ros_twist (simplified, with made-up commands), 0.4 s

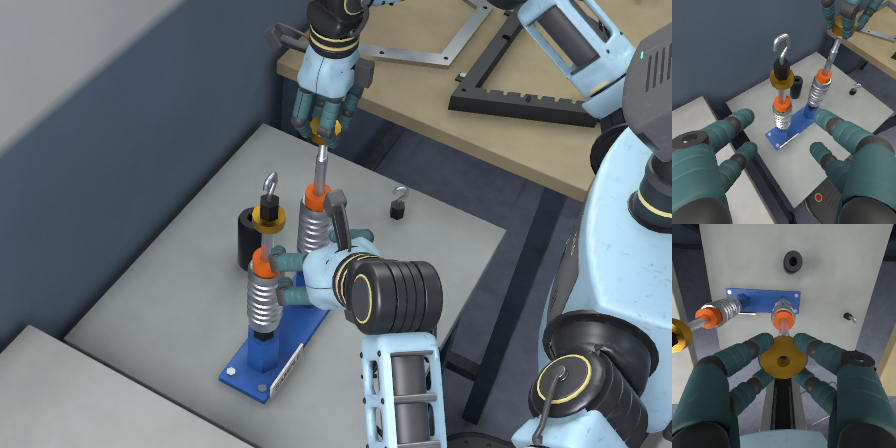R 467 -54 1077, 0 -1 -100, -9 -100 1, 16, tips 19 -17 130, 19 16 130, -19 16 130, -19 -17 130. L 400 170 1085, 53 -55 -64, -72 -69 0, 54, tips 19 35 131, 19 -35 131, -19 -35 131, -19 35 131. Base. Camera 212 811 1897, 17 -65 -74, -94 -34 8

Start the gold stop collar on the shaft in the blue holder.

right_twist: {linear: {x: 0.000, y: 0.000, z: -0.001}, angular: {x: 0.00, y: 0.00, z: 0.00}}
right_gripper: {position: 0.001}
right_thumb: {thumb_x: 0.000, thumb_y: 0.000, thumb_z: 0.000}
right_index: {index_x: 0.000, index_y: 0.000, index_z: 0.000}
right_middle: {middle_x: 0.000, middle_y: 0.000, middle_z: 0.000}
right_ring: {ring_x: 0.000, ring_y: 0.000, ring_z: 0.000}
left_twist: {linear: {x: 0.000, y: -0.001, z: 0.000}, angular: {x: 0.00, y: 0.00, z: 0.00}}
left_gripper: {position: 0.054}
left_thumb: {thumb_x: 0.000, thumb_y: 0.000, thumb_z: 0.000}
left_index: {index_x: 0.000, index_y: 0.000, index_z: 0.000}
left_middle: {middle_x: 0.000, middle_y: 0.000, middle_z: 0.000}
left_ring: {ring_x: 0.000, ring_y: 0.000, ring_z: 0.000}
cmd_vel: {linear: {x: 0.000, y: 0.000}, angular: {z: 0.000}}
